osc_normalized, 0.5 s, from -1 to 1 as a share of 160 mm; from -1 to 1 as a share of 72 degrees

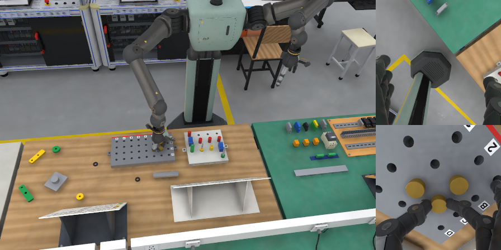R 583 -348 46, 0 3 -100, -71 70 2, 17, tips 0 -17 144, 23 78 145, 0 17 146, -23 88 141. L 404 329 354, 0 0 -100, 72 -69 0, 126, tips 0 76 145, 23 -74 147, 0 -74 147, -23 -74 147. Base. Camera 1535 -375 1379, -63 11 -77, 13 99 4

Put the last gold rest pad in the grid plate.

[0.001, 0.002, 0.000, 0.000, 0.000, 0.000, 0.69, 0.000, -0.145, 0.060, 0.000, 0.000, 0.000, 0.000, 0.208, 0.106, 0.000, -0.017, 0.010, 0.000, 0.000, 0.000, 0.000, 0.000, 0.000, -1.00, 0.000, 0.000, 0.000, 0.000, 0.000, 0.000, 0.000, 0.000, 0.000, 0.000, 0.000, 0.000, 0.000, 0.000, 0.000]
